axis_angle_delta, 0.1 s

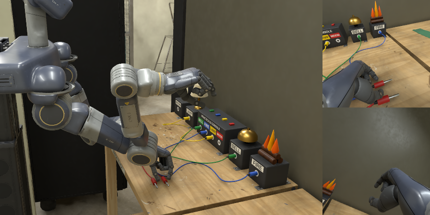R 498 -318 389, 72 0 -69, 69 0 72, 14, tips 15 26 124, 15 68 125, 7 43 74, -10 40 66, -22 39 59. L 433 -89 18, 5 -49 -87, -99 -16 3, 14, tips 15 -26 125, 15 -68 126, 6 -43 74, -10 -40 66, -21 -39 60. Base. Camera 185 -1174 676, 20 92 -33, 98 -21 2

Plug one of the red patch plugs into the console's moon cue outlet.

right position: 0.0 0.0 0.0; thumb: 0.0 0.0 0.0; index: 0.0 0.0 0.0; middle: 0.0 0.0 -0.1; ring: 0.0 0.0 -0.1; little: 0.1 0.1 0.0
left position: 0.0 0.0 -0.6; rotation: -0.43 -0.62 0.66 0.1; gripper: 1.4; thumb: 0.0 0.0 0.0; index: 0.0 0.0 -0.1; middle: 0.0 0.0 0.0; little: 0.0 0.0 -0.1
base: 0.0 0.0 0.0
